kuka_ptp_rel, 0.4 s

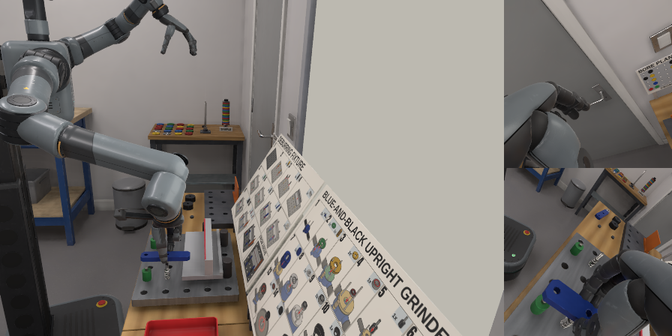R joints -19 73 9 71 115 -84 -106, 304 -620 926, 0 -2 -100, 32 95 -2, 22, tips 17 28 123, 25 67 124, 6 67 124, -13 42 57. L joints 101 57 -54 96 -100 99 -121, 512 32 1384, 0 0 -100, -100 0 0, 96, tips 17 13 122, 29 -106 123, 6 -107 125, -18 -107 121. Torso joints 779. Base. Camera 159 -1385 1412, 41 85 -32, 91 -42 4

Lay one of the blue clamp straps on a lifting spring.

R: PTP_REL {A1 -0.06, A2 -0.55, A3 0.00, A4 -0.16, A5 0.04, A6 -0.22, A7 -0.92}
R: GRIP(7.0)
L: PTP_REL {A1 0.03, A2 0.00, A3 0.01, A4 0.05, A5 0.01, A6 0.04, A7 0.05}
